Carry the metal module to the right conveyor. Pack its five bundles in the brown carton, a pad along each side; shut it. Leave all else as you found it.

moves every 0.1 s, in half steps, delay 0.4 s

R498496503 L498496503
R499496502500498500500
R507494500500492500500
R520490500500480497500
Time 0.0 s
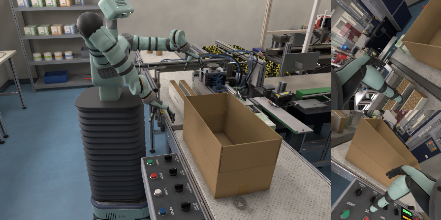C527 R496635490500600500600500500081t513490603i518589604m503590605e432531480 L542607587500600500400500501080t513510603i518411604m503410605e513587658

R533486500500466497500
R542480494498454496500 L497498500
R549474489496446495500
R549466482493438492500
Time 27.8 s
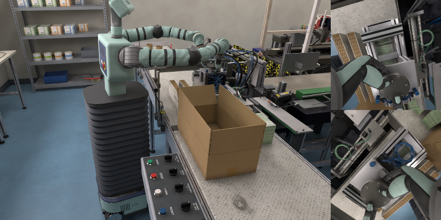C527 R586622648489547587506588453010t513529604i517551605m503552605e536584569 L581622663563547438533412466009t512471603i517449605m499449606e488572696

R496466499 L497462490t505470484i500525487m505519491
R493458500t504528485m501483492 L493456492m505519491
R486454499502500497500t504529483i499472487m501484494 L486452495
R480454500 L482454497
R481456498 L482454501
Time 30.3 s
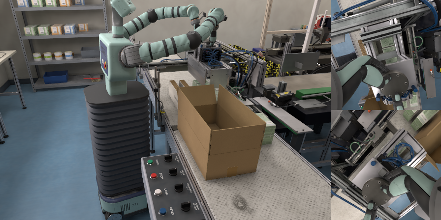C527 R574578653489547588506588454008t513538601i517558606m503558607e533562570 L568578667563547438534412467006t513463601i517443607m500444608e477546704

R477454452498488499500 L468452450500488500500
R484466445498488499500 L475464441501488498500
R488472443500488500500 L481470440500486497500
R489474446500488500500 L478472443498486499500
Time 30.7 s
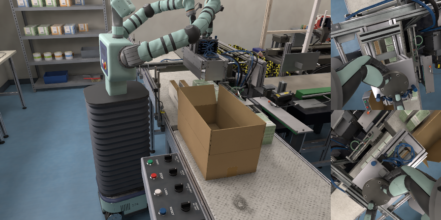C527 R567565649487547588507589454008t513538601i517558606m503558607e531554566 L561565663564547439534412467006t513463601i517443607m500444608e471538705

R487474452498488499500 L479472449498488499500
R486478462500490497500 L479474459498488499500
R485478473500492497500 L479476471500490497500
R487482485498496499500 L482480484
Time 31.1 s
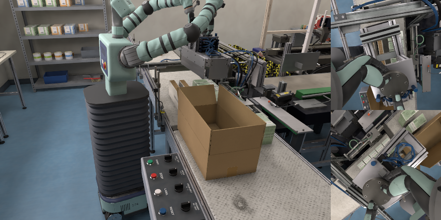C527 R565560638478546586511589455008t513538601i517558606m503558607e530551559 L558560651569548446537412470006t513463601i517443607m500444608e470533700

hold
hold
hold
B499498500
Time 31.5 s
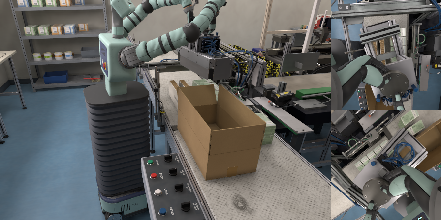C527 R565558630473547584515588456008t513538601i517558606m503558607e528550553 L556558643573547451539412473006t513463601i517443607m500444608e470531694

B496493499
B491486498
B486478498
B482470497
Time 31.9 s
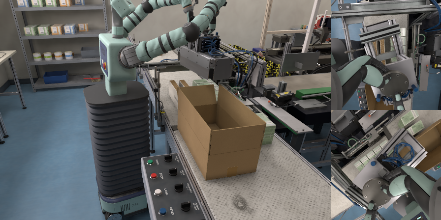C527 R565558630472547584515588456008t513538601i517558606m503558607e528549553 L556558643573547451539412473006t513463601i517443607m500444608e471530694

B478463496
B474458495
B471453494
B469448494
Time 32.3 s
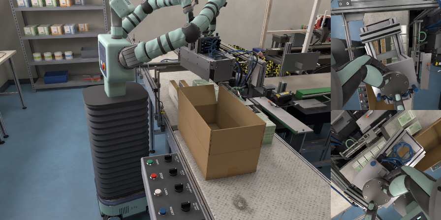C527 R563558622473547584514588455008t513538601i517558606m503558607e527550545 L555558635573547451539412473006t513463601i517443607m501444608e469530687

B467445494
B465443493
R487488497 B464442493
B464442493
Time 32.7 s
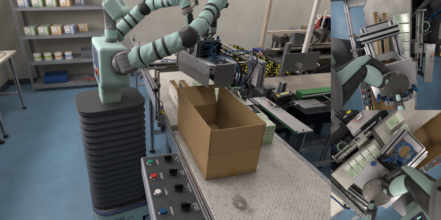C527 R559558596474547585514588455008t513538601i517558607m503558607e522549523 L551558609572547450538412472006t513463601i517443607m500444608e467530665

B465442493
B467444494
B468448494
B470452494
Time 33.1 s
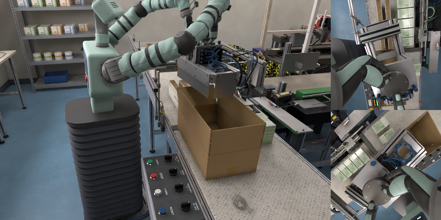C527 R554558564476547585513589455008t513538601i517558606m503558607e515550492 L546558577571547448538412472006t513463601i517443607m500444608e463530636

B474456495
B477462496
B481469497
B485475497
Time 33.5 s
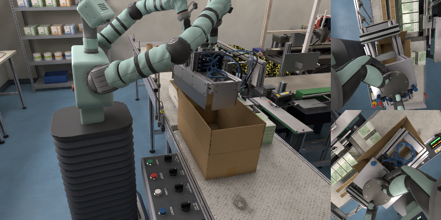C527 R548558532478546586512589455008t513538601i517558606m503558607e508549462 L540558546570548447537412471006t514463601i517443607m500444608e458530607

B489482498
B494491499
B499496500
B501492499
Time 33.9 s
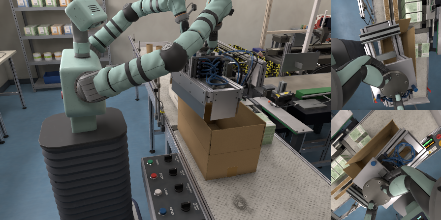C527 R544558513479546586511589455008t513538601i517558606m503558607e502549442 L536558526570547446537412470006t514463601i517443607m500444608e455530587

B502484499
B503475498
B503465496
B504457495
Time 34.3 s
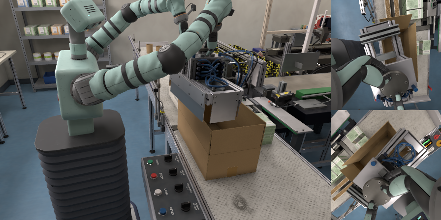C527 R543558509479547586511588455008t513538601i517558606m503558607e501549436 L535558522569547446537412470006t514463601i517443607m500444608e454531581

B505450495
B505445494
B505440494
B506436494
